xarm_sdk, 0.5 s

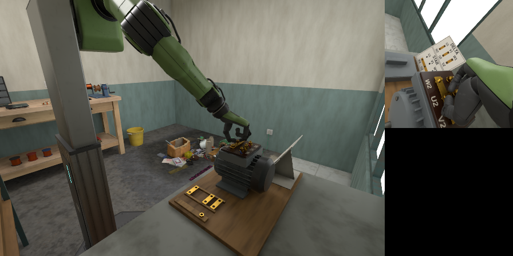R 299 -549 193, 2 -12 -99, 71 -70 10, 2, tips 17 34 106, 18 58 107, 7 45 63, -10 43 56. Base. Camera -271 -861 469, 68 66 -32, 70 -72 -1
arm.set_servo_cartesian([299.0, -548.7, 193.0, 174.3, 3.9, 44.8])
arm.set_gripper_position(22)
arm.move_thumb(17.2, 34.1, 106.0)
arm.move_index(18.5, 57.9, 107.4)
arm.move_middle(6.6, 45.2, 62.6)
arm.move_ring(-9.9, 43.1, 56.0)
base.move(0.0, 0.0, 0.0)

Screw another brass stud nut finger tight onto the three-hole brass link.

arm.set_servo_cartesian([297.3, -546.5, 192.5, 172.9, -2.3, 1.6])
arm.set_gripper_position(0)
arm.move_thumb(17.7, 37.8, 104.2)
arm.move_index(19.7, 51.7, 103.7)
arm.move_ring(-9.9, 43.2, 56.0)
